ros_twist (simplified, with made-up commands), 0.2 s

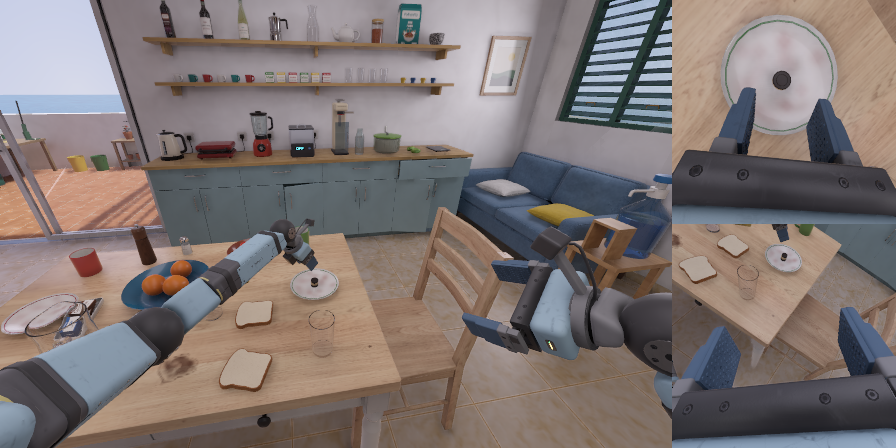R 526 -52 388, 48 78 -40, 86 -32 40, 94. L 824 434 132, 48 -17 -86, -34 -94 -1, 50. Camera 151 36 664, 82 35 -45, 39 -92 0

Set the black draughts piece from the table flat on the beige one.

right_twist: {linear: {x: 0.000, y: 0.001, z: 0.000}, angular: {x: 0.00, y: 0.00, z: 0.00}}
right_gripper: {position: 0.094}
left_twist: {linear: {x: -0.047, y: 0.019, z: 0.044}, angular: {x: 0.00, y: 0.00, z: 0.00}}
left_gripper: {position: 0.050}
